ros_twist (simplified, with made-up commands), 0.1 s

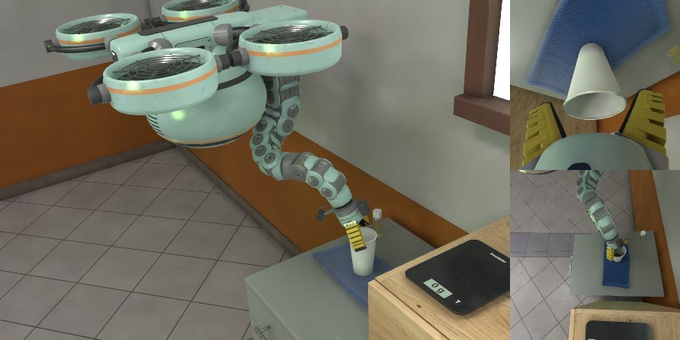R 287 -321 129, 32 -29 -90, 67 74 0, 85. Camera -523 -1399 1067, 37 81 -46, 88 -47 -11

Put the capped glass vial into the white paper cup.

twist: {linear: {x: 0.026, y: 0.019, z: 0.130}, angular: {x: 0.00, y: 0.00, z: 0.00}}
gripper: {position: 0.085}
